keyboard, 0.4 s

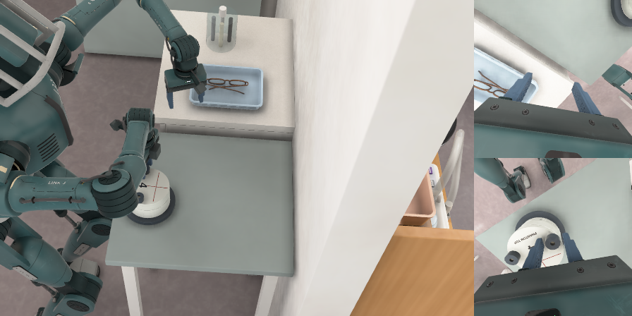R -160 1424 1011, 1 100 1, 31 -1 95, 38. L -58 1378 1226, 1 100 1, -95 1 -32, 80. Base. Camera 2347, 5 80 60, 100 -7 0

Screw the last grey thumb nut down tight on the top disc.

R> s1 q50 l1
